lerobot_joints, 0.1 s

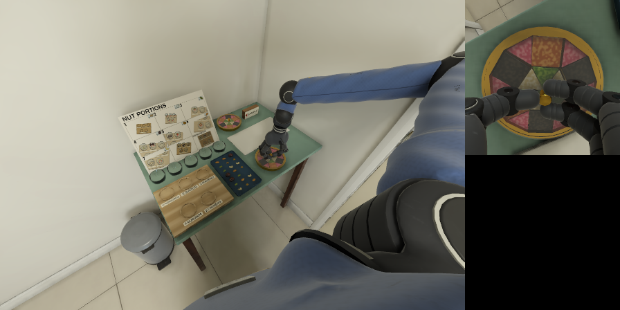R joints 97 75 -117 114 -68 -6 59, 591 -525 829, 3 4 -100, 37 93 5, 1, tips 0 -14 158, 15 10 160, -15 8 160. Torso joints 725. Base. Camera 124 -46 1539, 59 -32 -74, -47 -88 0
{"j1.pos": 96.8, "j2.pos": 74.8, "j3.pos": -116.8, "j4.pos": 113.6, "j5.pos": -67.7, "j6.pos": -5.8, "j7.pos": 58.8, "grip.pos": 0, "thumb_x.pos": 0.0, "thumb_y.pos": -14.4, "thumb_z.pos": 158.1, "index_x.pos": 15.2, "index_y.pos": 9.9, "index_z.pos": 160.0, "middle_x.pos": -15.2, "middle_y.pos": 7.9, "middle_z.pos": 159.6, "t1.pos": 724.8, "forward.pos": 0.0, "left.pos": 0.0, "turn_left.pos": 0.0}

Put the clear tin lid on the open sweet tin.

{"j1.pos": 96.8, "j2.pos": 74.9, "j3.pos": -116.7, "j4.pos": 113.7, "j5.pos": -67.8, "j6.pos": -5.8, "j7.pos": 58.8, "grip.pos": 0, "thumb_x.pos": 0.0, "thumb_y.pos": -10.3, "thumb_z.pos": 156.1, "index_x.pos": 15.2, "index_y.pos": 5.1, "index_z.pos": 157.5, "middle_x.pos": -15.2, "middle_y.pos": 4.9, "middle_z.pos": 157.7, "t1.pos": 724.7, "forward.pos": 0.0, "left.pos": 0.0, "turn_left.pos": 0.0}
